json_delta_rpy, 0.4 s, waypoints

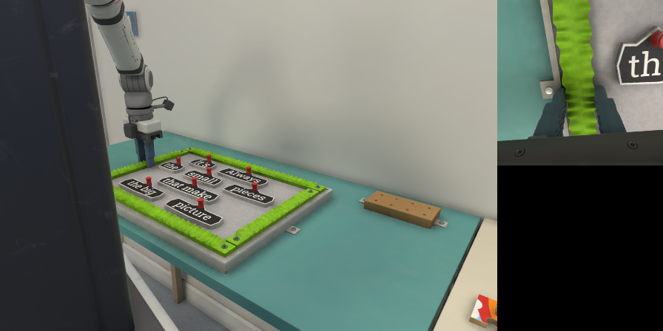R 537 -342 835, 1 -1 -100, -97 -23 0, 30. Base. Camera -386 -16 1183, 75 -55 -36, -59 -81 0

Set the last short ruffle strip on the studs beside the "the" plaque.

{"arm": {"position": {"x": 0.2, "y": -0.3, "z": 8.6}, "rotation": {"roll": 0.4, "pitch": 0.0, "yaw": 0.0}, "grip": 0.40}, "base": {"forward": 0.1, "left": 0.0, "turn_left": 0.0}}
